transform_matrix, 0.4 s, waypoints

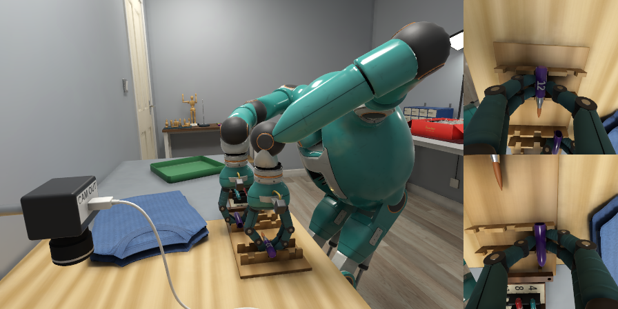R 501 214 37, -1 1 -100, 98 -19 -1, 14, tips 0 -16 146, 12 15 147, -12 15 148. L 485 363 36, 0 0 -100, 98 -19 1, 14, tips 0 15 146, 12 -15 147, -12 -15 147. Base. Camera 732 878 365, -31 -93 -21, -95 32 -4
right matrix: 0.194 0.981 -0.005 0.501 0.981 -0.194 0.007 0.214 0.006 -0.007 -1.000 0.037; gripper: 0.014; thumb: 0.000 -0.016 0.146; index: 0.012 0.015 0.147; middle: -0.012 0.015 0.148
left matrix: 0.194 0.981 0.004 0.485 0.981 -0.194 -0.005 0.363 -0.004 0.005 -1.000 0.036; gripper: 0.014; thumb: 0.000 0.015 0.146; index: 0.012 -0.015 0.147; middle: -0.012 -0.015 0.147
base: 0.000 0.000 0.000

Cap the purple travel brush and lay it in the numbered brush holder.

right matrix: 0.194 0.981 0.002 0.500 0.981 -0.194 0.005 0.214 0.005 0.001 -1.000 0.037; gripper: 0.000; thumb: 0.000 0.007 0.135; index: 0.012 -0.001 0.140; middle: -0.012 -0.003 0.139
left matrix: 0.202 0.979 0.004 0.484 0.979 -0.202 -0.005 0.363 -0.004 0.005 -1.000 0.037; gripper: 0.000; thumb: 0.000 -0.005 0.136; index: 0.012 0.003 0.140; middle: -0.012 0.001 0.140
